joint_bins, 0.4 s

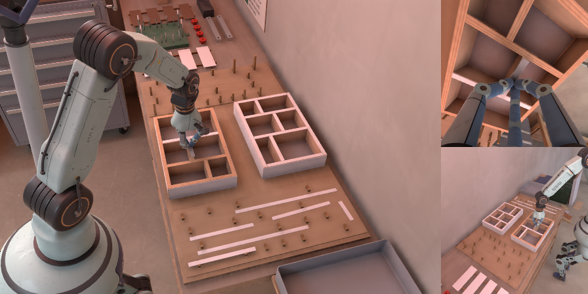R joints -39 22 113 -8 40 -134, 334 280 98, 0 0 -100, -100 1 0, 1, tips 0 -11 147, 6 5 146, -6 5 146. Torso joints 274. Base. Camera 197 -683 1079, 17 67 -72, 97 -25 0

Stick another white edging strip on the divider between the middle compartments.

125 130 137 115 110 143 0 128 127 129 130 129 129 126 129 129 128 128 128 128
